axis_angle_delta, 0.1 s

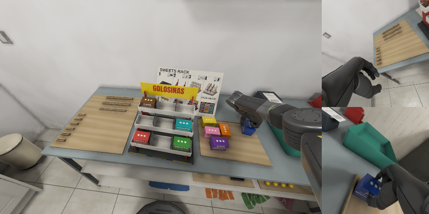R 565 -473 57, -5 -20 -98, -23 -95 20, 31, tips 15 13 124, 15 76 126, 6 43 74, -10 41 66, -21 39 59. L 167 480 291, 0 0 -100, -96 -29 0, 18, tips 13 -29 124, 21 -62 125, 4 -62 125, -10 -40 66, -22 -39 60. Base. Camera 86 8 610, 73 7 -68, 9 -100 0

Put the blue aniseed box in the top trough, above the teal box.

right position: 0.0 0.0 0.0; gripper: 1.3; thumb: 0.1 1.9 -0.3; index: 0.2 -1.7 -0.3; middle: 0.0 0.0 -0.3; ring: 0.0 0.0 -0.3; little: 0.1 0.0 -0.2
left position: 0.0 0.0 0.0; thumb: 0.1 0.0 0.0; index: 0.0 0.0 0.0; middle: 0.0 0.0 0.0; ring: 0.0 0.0 0.0; little: 0.0 0.0 0.0
base: 0.0 0.0 0.0
